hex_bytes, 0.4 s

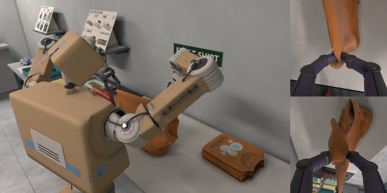R 92 539 981, -23 92 30, -61 11 -79, 3, tips 0 -10 144, 0 9 144. L -193 538 1179, 36 93 -11, -70 19 -69, 1, tips 0 10 144, 0 -8 144. Base. Camera 1579, -2 44 90, 100 5 0

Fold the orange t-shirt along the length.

8E25A8A958B483C7CAFFF80080080080080080069D5EEA988BA7A5818FFF800800800800800800800800800
